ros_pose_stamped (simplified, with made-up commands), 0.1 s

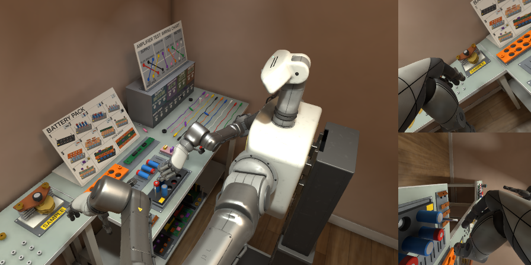R 465 46 122, 67 35 -66, -43 90 5, 19, tips 15 27 134, 17 75 136, 7 48 75, -11 45 67. L 464 402 247, 0 0 -100, -100 0 0, 104, tips 9 10 133, 25 -112 135, 7 -113 135, -11 -113 131. Base. Camera -19 739 1013, 33 -71 -62, -89 -46 5
right_pose: {position: {x: 0.4655, y: 0.0456, z: 0.1224}, orientation: {x: -0.189, y: 0.891, z: 0.115, w: 0.398}}
right_gripper: {position: 0.0186}
right_thumb: {thumb_x: 0.0147, thumb_y: 0.0268, thumb_z: 0.1340}
right_index: {index_x: 0.0172, index_y: 0.0751, index_z: 0.1356}
right_middle: {middle_x: 0.0070, middle_y: 0.0481, middle_z: 0.0746}
right_ring: {ring_x: -0.0108, ring_y: 0.0453, ring_z: 0.0666}
left_pose: {position: {x: 0.4638, y: 0.4018, z: 0.2473}, orientation: {x: -0.707, y: 0.708, z: -0.001, w: 0.001}}
left_gripper: {position: 0.1037}
left_thumb: {thumb_x: 0.0088, thumb_y: 0.0099, thumb_z: 0.1331}
left_index: {index_x: 0.0249, index_y: -0.1125, index_z: 0.1348}
left_middle: {middle_x: 0.0065, middle_y: -0.1126, middle_z: 0.1353}
left_ring: {ring_x: -0.0114, ring_y: -0.1133, ring_z: 0.1313}
base: {forward: 0.0000, left: 0.0000, turn_left: 0.000}

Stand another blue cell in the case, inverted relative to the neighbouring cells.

right_pose: {position: {x: 0.4936, y: 0.0383, z: 0.1254}, orientation: {x: -0.170, y: 0.925, z: 0.087, w: 0.329}}
right_gripper: {position: 0.0192}
right_thumb: {thumb_x: 0.0147, thumb_y: 0.0271, thumb_z: 0.1338}
right_index: {index_x: 0.0172, index_y: 0.0750, index_z: 0.1356}
right_middle: {middle_x: 0.0070, middle_y: 0.0474, middle_z: 0.0785}
right_ring: {ring_x: -0.0108, ring_y: 0.0445, ring_z: 0.0698}
left_pose: {position: {x: 0.4638, y: 0.4013, z: 0.2475}, orientation: {x: -0.707, y: 0.708, z: -0.001, w: 0.001}}
base: {forward: -0.0001, left: 0.0001, turn_left: 0.000}
